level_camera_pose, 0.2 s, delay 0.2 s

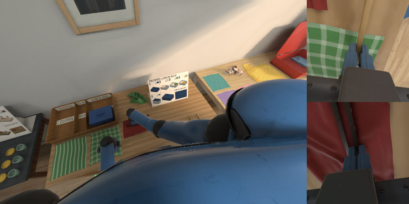R -171 946 342, 0 100 0, -19 0 98, 6. L -293 905 119, 0 100 0, 26 0 -97, 9. Base. Camera 1726, 0 85 52, 100 0 0
R457737335500600500481500598006 L427726280500600500526500403009 B500500500

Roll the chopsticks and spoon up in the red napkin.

L427726280500600500526500403007
